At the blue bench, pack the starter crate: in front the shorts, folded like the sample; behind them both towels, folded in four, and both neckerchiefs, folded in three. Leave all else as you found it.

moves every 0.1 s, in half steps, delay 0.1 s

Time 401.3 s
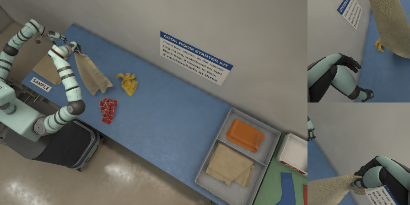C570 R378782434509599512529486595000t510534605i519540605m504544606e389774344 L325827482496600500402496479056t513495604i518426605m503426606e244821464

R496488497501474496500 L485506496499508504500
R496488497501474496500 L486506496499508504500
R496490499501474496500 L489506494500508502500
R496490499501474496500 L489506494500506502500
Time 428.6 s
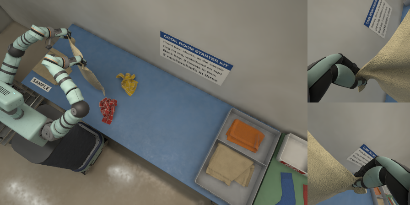C570 R388789415518598510585480548000t509534605i518539604m504544606e400770338 L360789464509596528413521456000t512468605i519457606m504459605e277795444

B499444499
B500439499
R505498493 B500436499
B500433499
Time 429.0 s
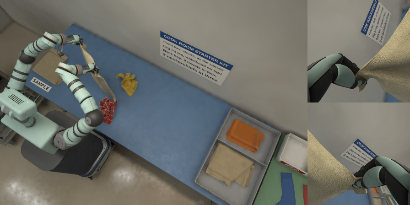C570 R408789402518598510585480548000t509534605i518539604m504544606e420769325 L381789451509596528413521456000t512468605i519457606m504459605e298795431

B500431499
B500430499
B499430499
B499429499
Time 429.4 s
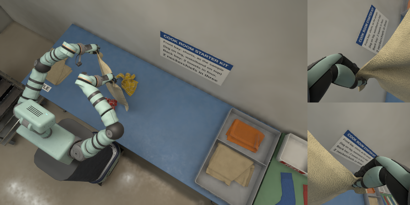C570 R436789386518598510586480547000t509534605i518539604m504544606e447770309 L409789435509596528412521456000t512468605i519457606m504459605e324795416

B500431499
B500433499
B500435499
B500438499
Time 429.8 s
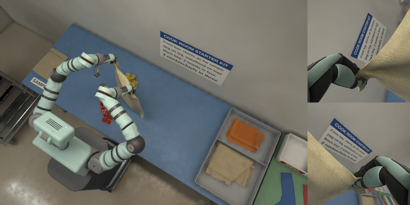C570 R463789369518598510586480547000t509534605i518539604m504544606e473770293 L436789418509596528412521457000t512468605i519457606m504459605e351795400

B499442499
B499446499
B500451499
B500456500
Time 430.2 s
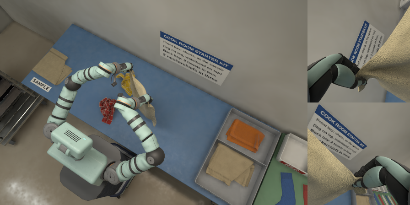C570 R485789355518598510586480547000t509534605i518539604m504544606e495769279 L459789405509596528412521457000t512468605i519457606m504459605e374795386

B500463500
B500469499
B500476499
B500483500
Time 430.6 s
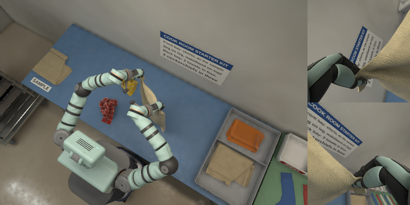C570 R502789345518598510586480547000t509534605i518539604m504544606e512769269 L475789395509596528412521457000t512468605i519457606m504459605e390795376

B500490500
hold
hold
hold
